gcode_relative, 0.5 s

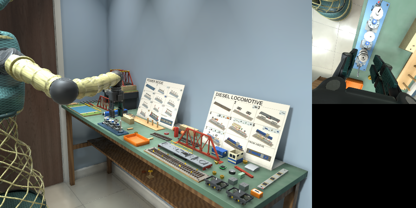R 494 -575 111, 0 1 -100, 97 -24 0, 46. Base. Camera -559 -1681 529, 78 59 -22, 61 -79 3

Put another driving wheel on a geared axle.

G91 G1 X63.6 Y26.2 Z26.3 A0.0 B-0.1 C1.2 S49.8
M100 (base) 0.1 0.0 0.0
